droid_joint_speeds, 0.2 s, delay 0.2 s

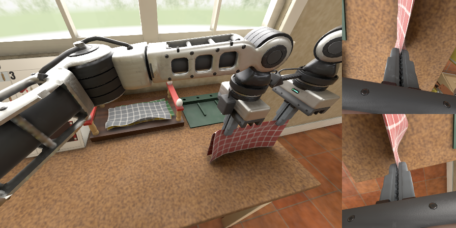R joints 88 66 -77 108 92 -100 -62, 417 -310 126, 2 0 -100, 97 24 2, 2. L joints 94 -12 -84 74 91 -97 11, 374 -145 126, 1 0 -100, -97 -25 -1, 2. Torso joints 307. Base. Head 2 42. Camera 124 3 406, 74 3 -67, 3 -100 0

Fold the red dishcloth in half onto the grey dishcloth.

[0.16, -0.30, 0.03, 0.20, 0.09, 0.01, 0.51, 1.00, 0.08, 0.48, 0.11, 0.67, 0.03, -0.13, 0.18, 0.95, 0.004, 0.000, 0.000, 0.00, 0.00, 0.00]
